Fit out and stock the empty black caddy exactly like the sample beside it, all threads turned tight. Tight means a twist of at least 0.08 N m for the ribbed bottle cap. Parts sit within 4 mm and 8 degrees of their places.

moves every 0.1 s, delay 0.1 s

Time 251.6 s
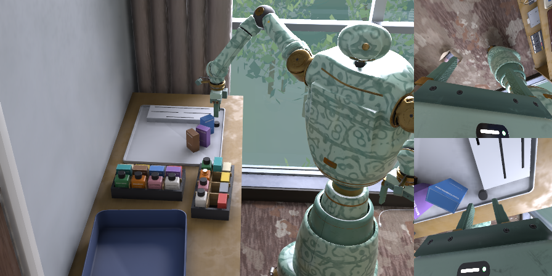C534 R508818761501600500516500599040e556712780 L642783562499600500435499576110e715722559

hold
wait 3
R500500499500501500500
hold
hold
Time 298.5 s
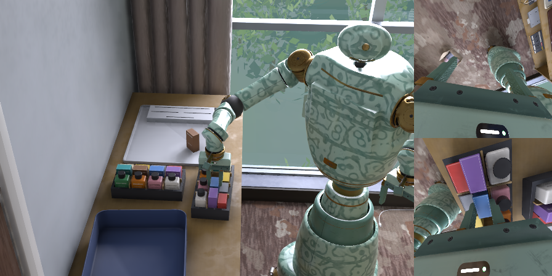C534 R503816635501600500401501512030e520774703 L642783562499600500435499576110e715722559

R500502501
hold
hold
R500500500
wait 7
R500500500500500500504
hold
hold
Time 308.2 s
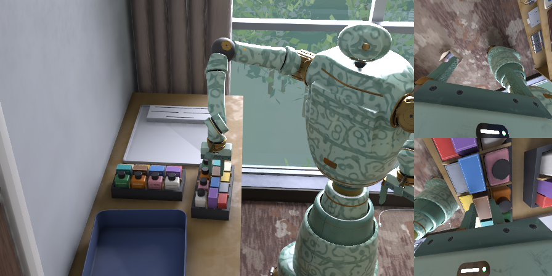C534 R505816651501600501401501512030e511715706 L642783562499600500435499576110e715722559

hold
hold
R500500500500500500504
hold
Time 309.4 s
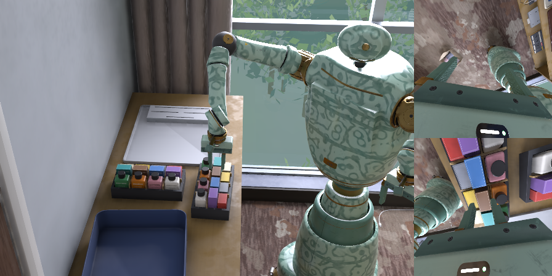C534 R506804651501600500401501512034e513708710 L642783562499600500435499576110e715722559

R529470499e508479506
R538480498e505488502
R541489498e503493498
R533494498e501498496
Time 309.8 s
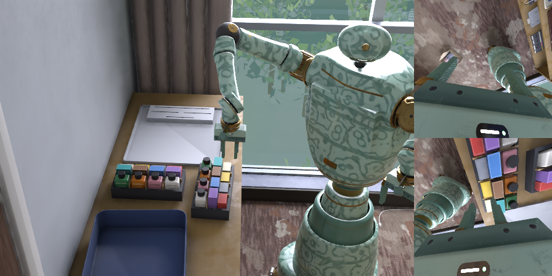C534 R519795650500600500401500512034e515702712 L642783562499600500435499576110e715722559

R524496498e498503500
R513499500
hold
hold
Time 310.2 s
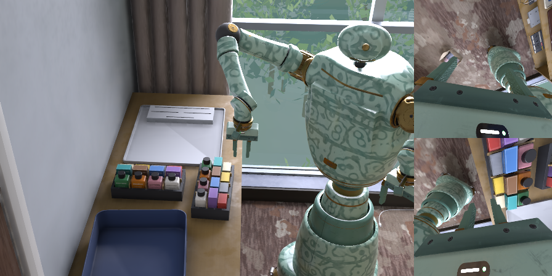C534 R527793649501600501401501512034e515702711 L642783562499600500435499576110e715722559

hold
hold
hold
hold
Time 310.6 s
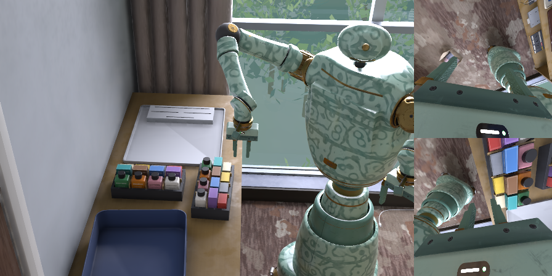C534 R527794649501600501401501512034e515702711 L642783562499600500435499576110e715722559

hold
hold
hold
hold
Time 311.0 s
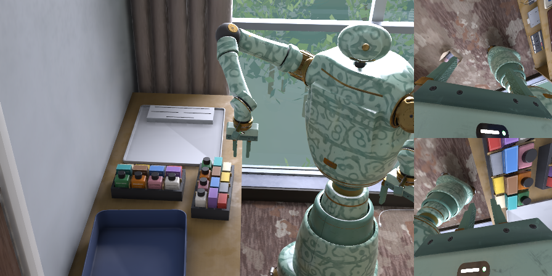C534 R527794649501600501401501512034e515702711 L642783562499600500435499576110e715722559

done
